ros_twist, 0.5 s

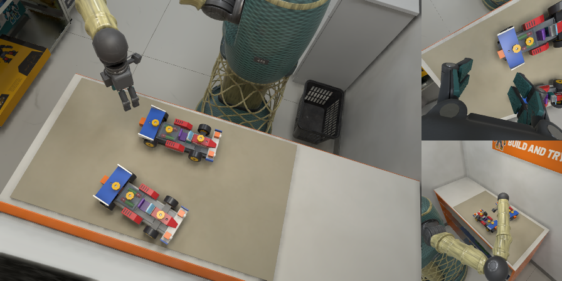R 561 -419 242, 1 1 -100, 68 73 1, 80. Base. Camera 1020 -96 1083, -42 -1 -91, -26 96 11

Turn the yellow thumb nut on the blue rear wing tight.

twist: {linear: {x: 0.000, y: -0.143, z: 0.001}, angular: {x: 0.00, y: 0.01, z: 0.34}}
gripper: {position: 0.080}
cmd_vel: {linear: {x: 0.000, y: 0.000}, angular: {z: 0.000}}
